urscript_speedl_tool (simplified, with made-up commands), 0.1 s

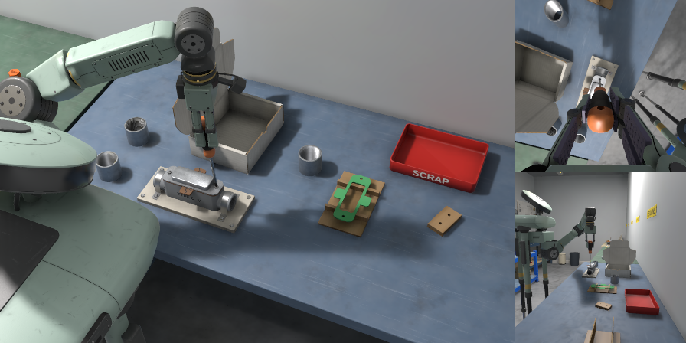R -148 1011 1077, 0 100 0, -10 0 -100, 31. Base. Camera 1249, -3 72 69, 100 5 0

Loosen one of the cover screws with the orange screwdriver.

speedl(in_tool([0.005, 0.002, 0.000, -0.03, -0.01, -2.19]), a=5)
rq_move(255)
set_base([0.000, 0.000, 0.00])
